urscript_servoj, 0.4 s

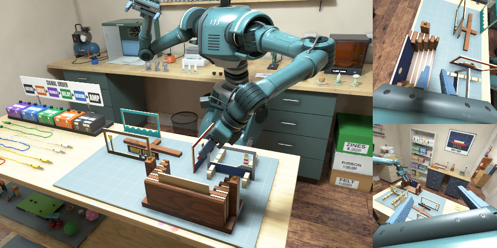R joints 55 37 -3 139 -99 83 -4, 375 -115 1302, 58 78 -23, 79 -46 41, 110. L joints 73 87 -83 81 -56 65 -70, 448 495 980, 34 -46 -82, -80 -59 0, 26. Torso joints 433. Base. Camera 788 1057 1402, -40 -79 -46, -88 48 -6
servoj([0.9553, 0.6375, -0.0518, 2.4183, -1.7333, 1.4501, -0.0687]) # right
rq_move(0) # right
servoj([1.2719, 1.5187, -1.4400, 1.4064, -0.9755, 1.1387, -1.2280]) # left
rq_move(194) # left
set_torso([0.433])
set_base([0.000, 0.000, 0.0000])

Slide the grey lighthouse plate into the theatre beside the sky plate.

servoj([0.9542, 0.6375, -0.0519, 2.4192, -1.7343, 1.4501, -0.0685]) # right
servoj([1.2887, 1.8117, -1.5640, 1.8031, -0.9769, 0.9987, -1.1965]) # left
set_base([0.000, 0.000, 0.0001])
